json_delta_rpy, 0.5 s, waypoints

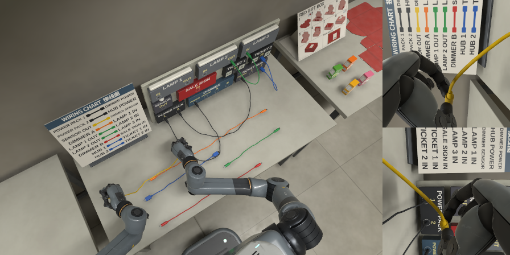R 603 -105 134, 52 -58 -62, 83 51 22, 0, tips 16 34 107, 25 56 109, 6 45 64, -14 43 56. L 558 301 163, 41 68 -60, -91 36 -21, 1, tips 17 -31 108, 24 -53 109, 6 -45 64, -14 -43 56. Base. Camera 189 103 1279, 37 -22 -90, -51 -86 0

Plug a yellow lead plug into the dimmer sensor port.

{"right": {"position": {"x": -11.6, "y": -52.8, "z": 38.6}, "rotation": {"roll": -0.1, "pitch": 0.0, "yaw": 15.4}, "thumb": {"thumb_x": 2.5, "thumb_y": 9.5, "thumb_z": -4.5}, "index": {"index_x": -1.0, "index_y": -9.5, "index_z": -5.5}, "middle": {"middle_x": 0.0, "middle_y": 0.0, "middle_z": -1.0}, "ring": {"ring_x": 0.2, "ring_y": -0.7, "ring_z": 0.5}}, "left": {"position": {"x": 15.1, "y": -110.6, "z": 19.5}, "rotation": {"roll": -0.2, "pitch": 0.3, "yaw": -21.3}, "grip": 0.00, "thumb": {"thumb_x": 2.3, "thumb_y": -10.0, "thumb_z": -3.9}, "index": {"index_x": -1.0, "index_y": 8.8, "index_z": -5.8}, "middle": {"middle_x": 0.0, "middle_y": 0.0, "middle_z": -0.1}, "ring": {"ring_x": 0.2, "ring_y": 0.8, "ring_z": 0.8}}, "base": {"forward": 0.1, "left": 0.0, "turn_left": 0.0}}
